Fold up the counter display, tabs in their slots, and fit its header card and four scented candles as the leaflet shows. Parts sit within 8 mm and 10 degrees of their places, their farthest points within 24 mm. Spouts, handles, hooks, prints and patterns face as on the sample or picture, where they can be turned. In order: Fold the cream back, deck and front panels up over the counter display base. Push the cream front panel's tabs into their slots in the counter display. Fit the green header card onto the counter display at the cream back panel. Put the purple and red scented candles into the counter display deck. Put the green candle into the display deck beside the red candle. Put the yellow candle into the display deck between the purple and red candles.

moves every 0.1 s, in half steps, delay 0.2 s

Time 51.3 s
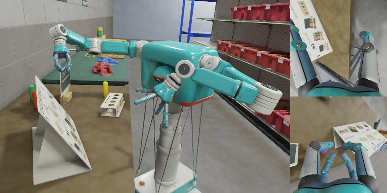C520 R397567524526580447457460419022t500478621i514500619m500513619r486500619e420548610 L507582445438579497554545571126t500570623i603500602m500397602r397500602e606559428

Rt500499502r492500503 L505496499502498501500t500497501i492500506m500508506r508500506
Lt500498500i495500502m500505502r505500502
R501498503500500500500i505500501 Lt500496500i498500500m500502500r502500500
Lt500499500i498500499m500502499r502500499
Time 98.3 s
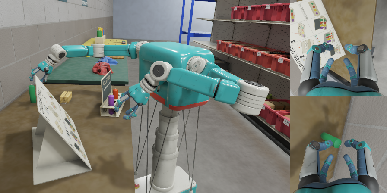C520 R344596555440577477424455546044t500471623i528500623m500529623r471500623e423557622 L481581438436577508562545564044t500529623i528500623m500472623r471500623e582552407

R498536499
R500530500
R502518501
hold
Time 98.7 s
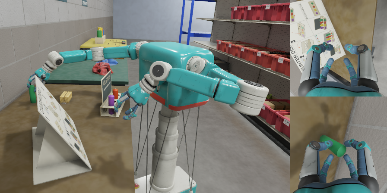C520 R340605554440577477424455547044t500471623i528500623m500529623r471500623e423561618 L481581438436577508562545564044t500529623i528500623m500472623r471500623e582552407

hold
hold
hold
hold
R501494498
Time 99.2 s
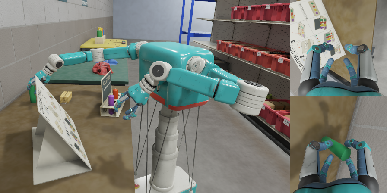C520 R340608554440576477424454547044t500471623i528500623m500529623r471500623e423563618 L481581438436577508562545564044t500529623i528500623m500472623r471500623e582552407

hold
hold
hold
Rt500505500i496500500m500494500r506500500
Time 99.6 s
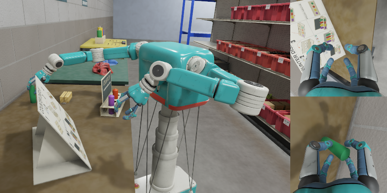C520 R340608553440576477424454547044t500471623i528500623m500529623r471500623e423563618 L481581438436577508562545564044t500529623i528500623m500472623r471500623e582552407

hold
R502498501t500505500i496500500
Rt500505500i495500500m500499500r506500500
Rt500501500i498500500m500497499r503500499
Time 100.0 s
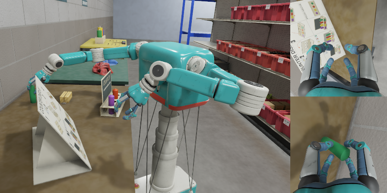C520 R340608553440576477424454547038t500474623i526500623m500526624r474500624e423563618 L481581438436577508562545564044t500529623i528500623m500472623r471500623e582552407

Rt500506498i491500497m500489496r510500496
Rt500510495i484500493m500482492r516500492
Ri483500493m500482492
Rm500484493
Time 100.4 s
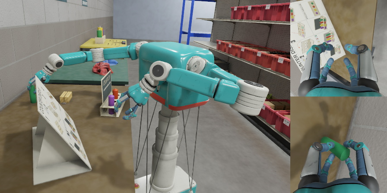C520 R340608553440576477424454547033t500477623i525500623m500524623r478500623e423563618 L481581438436577508562545564044t500529623i528500623m500472623r471500623e582552407

Ri485500494
hold
hold
R503474499
